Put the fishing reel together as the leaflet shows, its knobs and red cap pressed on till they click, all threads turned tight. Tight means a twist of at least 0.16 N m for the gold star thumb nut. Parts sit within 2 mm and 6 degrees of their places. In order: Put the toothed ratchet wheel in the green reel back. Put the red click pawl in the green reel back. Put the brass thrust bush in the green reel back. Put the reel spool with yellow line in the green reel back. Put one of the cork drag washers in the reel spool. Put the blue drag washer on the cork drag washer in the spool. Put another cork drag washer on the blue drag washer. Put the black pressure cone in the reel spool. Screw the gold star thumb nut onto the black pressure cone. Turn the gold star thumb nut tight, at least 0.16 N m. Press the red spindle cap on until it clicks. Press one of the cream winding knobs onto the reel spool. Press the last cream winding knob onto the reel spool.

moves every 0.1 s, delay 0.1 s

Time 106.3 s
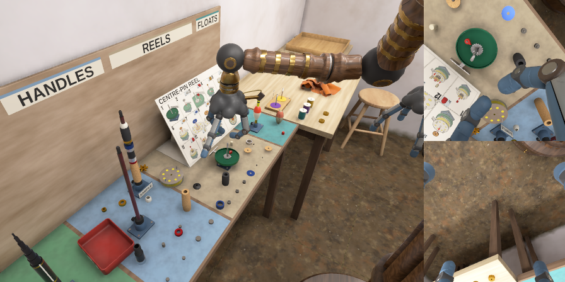C539 R674644439500600500405500532195t500390679i609500679m500609679r391500679e735588356 L512644436500600501584500446020t500520663i646500657m500480663r355500658e615574422

hold
hold
hold
hold
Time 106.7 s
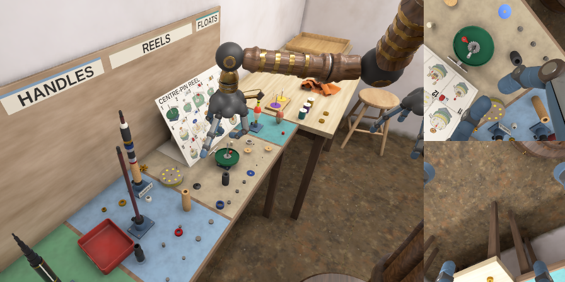C539 R673644438500600500405500532195t500390679i609500679m500609679r391500679e735589355 L512643435500600500584500446020t500520663i646500657m500480663r355500658e615574422

hold
R501499498 L500499498
R501499497
L501499498
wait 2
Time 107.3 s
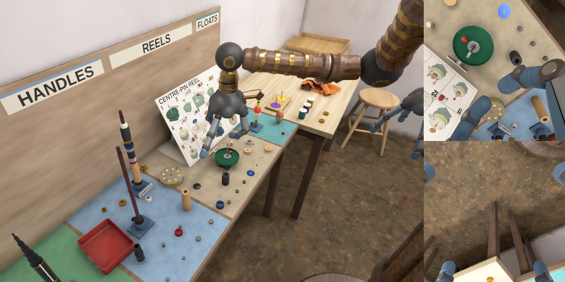C539 R673644437500600500405500532195t500390679i609500679m500609679r391500679e735589354 L512643435500600500584500446020t500520663i646500657m500480663r355500658e615574422

hold
B499503500
B497514501
B494528501
B491539501
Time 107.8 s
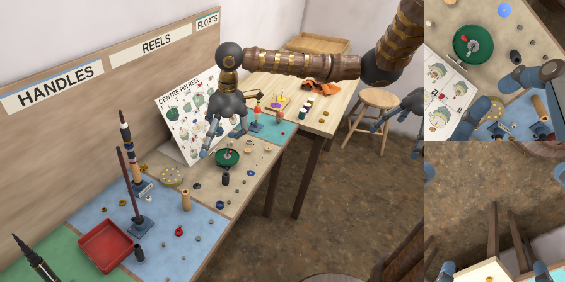C539 R673644437500600500405500532195t500390679i609500679m500609679r391500679e733589355 L511643434500600500584500446020t500520663i646500657m500480663r355500658e612574422

B490547502
B489549503
B490546502
B492537501
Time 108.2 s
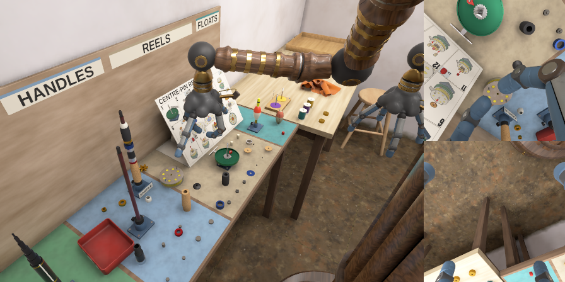C539 R650644440500600500405500531195t500390679i609500679m500609679r391500679e713589357 L489643436500600500584500446020t500520663i646500657m500480663r355500658e592574424

B495524501
B497510501
hold
hold
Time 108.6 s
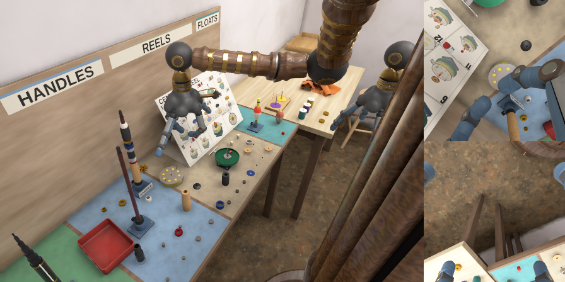C539 R638644441501600500405501531195t500390679i609500679m500609679r391500679e701589358 L476643437501600500585499447020t500520663i646500657m500480663r355500658e581574425

hold
hold
hold
hold
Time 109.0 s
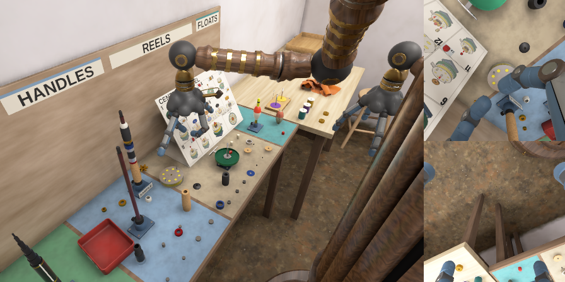C539 R640644441500600500405500531195t500390679i609500679m500609679r391500679e701589359 L478642436500600500585500447020t500520663i646500657m500480663r355500658e580574425

hold
hold
hold
L497489495500495500500t500502500m500498500
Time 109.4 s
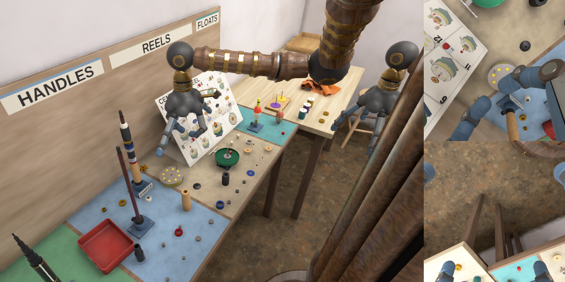C539 R638644441500600500405500531195t500390679i609500679m500609679r391500679e701589359 L477643436500600500585500447020t500520663i646500657m500480663r355500658e580574425

L492478490500489500500t500508500m500492500
L486467485500481500500t500509500m500491500
L482459481500475500500
L481455478500472500500
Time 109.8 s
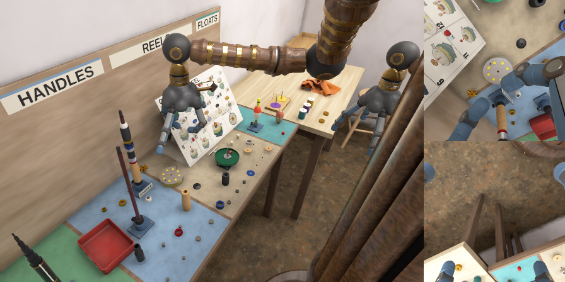C539 R639644441500600500405500531195t500390679i609500679m500609679r391500679e701589359 L474634433500600500592500461033t500527663i646500657m500474663r355500658e577571430

L481455478500472500500e475476530
L481455478500472500500e472474529
L481455478499472500500e469475526
L479459474499471500500e465476523
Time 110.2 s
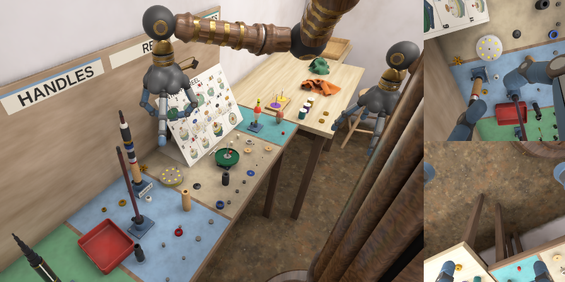C539 R639644441500600500405500531195t500390679i609500679m500609679r391500679e701589359 L465615424500600501600500503039t500529663i646500657m500471663r355500658e565561443

L476466470500469500500e461474522
L473481464500469500500e455462526
L471496459499471500500e451454526
L472508457499473500500e452469513
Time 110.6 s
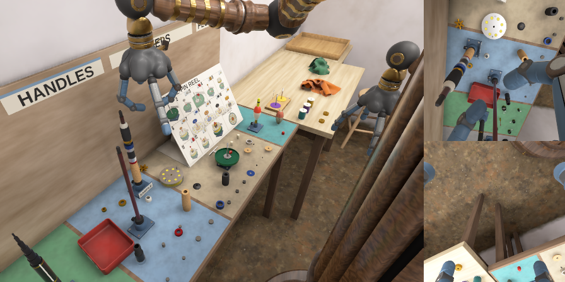C539 R639644441500600500405500531195t500390679i609500679m500609679r391500679e701589359 L455601411500600501588499547039t500529663i646500657m500471663r355500658e547548453

L473514457499475501500e455490498
L473517457499475501500e457500491
L473517457499475501500
L473516457499475501500
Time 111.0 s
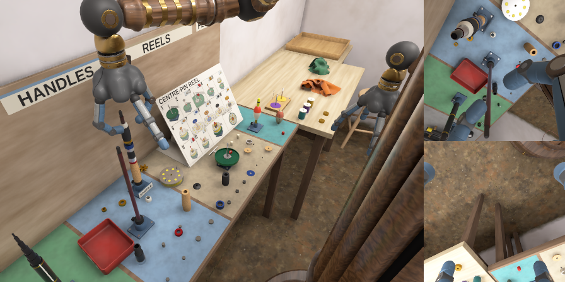C539 R638644441500600500405500531195t500390679i609500679m500609679r391500679e701589359 L442606393501600501562499578039t500529663i646500657m500471663r355500658e524540455

L474516456500474501500
L474516456500473501500
L474515456500472501500e456496479
L474515456499472501500e460502474
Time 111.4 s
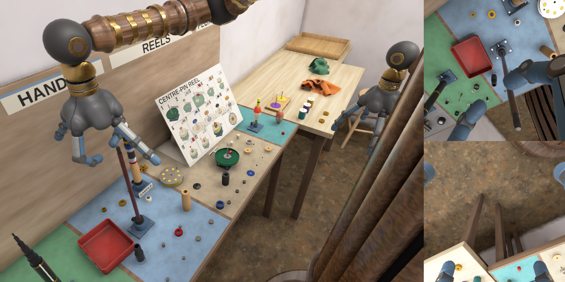C539 R639644441500600500405500531195t500390679i609500679m500609679r391500679e701589359 L430614374501600501527499596039t500529663i646500657m500471663r355500658e503540446

L474515456499471501500e464505472
L473517457499471501500
L471518461498471502500
L468521466496470504500
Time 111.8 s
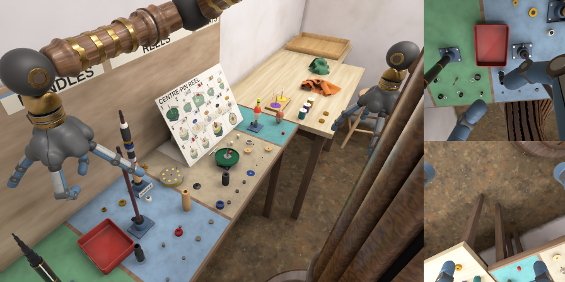C539 R639644441500600500405500531195t500390679i609500679m500609679r391500679e701589358 L419621355501600500483500598039t500529663i646500657m500471663r355500658e485540434

L465525473495469506500
L466531484493469507500e489504485
L468537494492471508500e498508492
L475543507492477509500e509515498
